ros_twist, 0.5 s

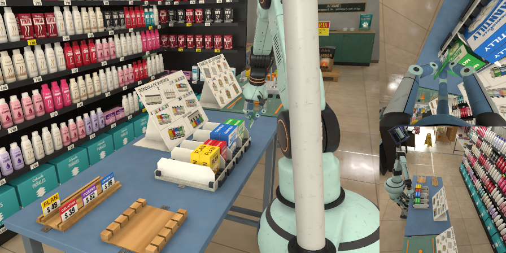R 266 -401 150, 15 -18 -97, 98 13 13, 1, tips 0 -11 147, 6 5 146, -6 5 146. Base. Camera -170 755 565, 50 -79 -35, -85 -53 -3

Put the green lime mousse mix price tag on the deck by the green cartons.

twist: {linear: {x: -0.001, y: -0.002, z: -0.090}, angular: {x: 0.00, y: 0.00, z: 0.00}}
gripper: {position: 0.000}
thumb: {thumb_x: 0.000, thumb_y: 0.000, thumb_z: 0.000}
index: {index_x: 0.000, index_y: 0.000, index_z: 0.000}
middle: {middle_x: 0.000, middle_y: 0.000, middle_z: 0.000}
cmd_vel: {linear: {x: 0.000, y: 0.000}, angular: {z: 0.000}}
